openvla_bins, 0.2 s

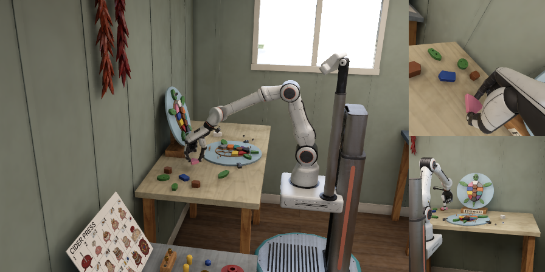R -55 130 2420, -1 94 35, -100 2 -9, 20, tips 22 37 176, 22 96 178, 9 61 95, -14 58 84, -30 58 76. Base. Camera 1032, 1 -94 -35

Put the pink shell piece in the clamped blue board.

146 110 145 129 109 119 10 128 128 128 128 128 128 128 128 127 128 128 127 128 129 126 128 128 128
